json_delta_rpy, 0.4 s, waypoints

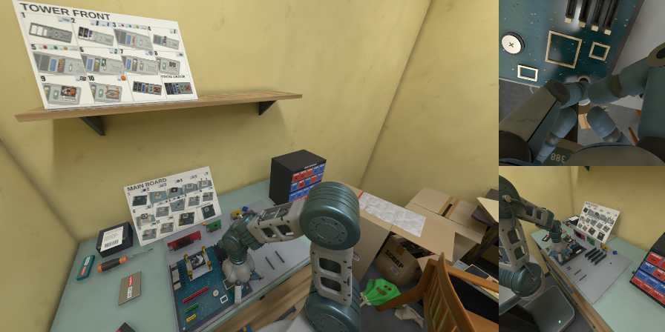R 327 -16 54, 0 0 -100, -49 -87 0, 0, tips 0 5 155, 21 0 124, 0 21 125, -21 0 124. Base. Camera 18 118 739, 76 -44 -48, -50 -87 0

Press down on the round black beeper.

{"arm": {"position": {"x": -0.8, "y": -1.5, "z": -18.9}, "rotation": {"roll": -0.3, "pitch": 0.3, "yaw": 0.3}, "grip": 0.01, "thumb": {"thumb_x": 0.0, "thumb_y": -6.0, "thumb_z": 3.0}, "index": {"index_x": 0.1, "index_y": 0.0, "index_z": -0.1}, "middle": {"middle_x": 0.0, "middle_y": 0.0, "middle_z": -0.3}, "ring": {"ring_x": 0.3, "ring_y": 0.0, "ring_z": 1.0}}}
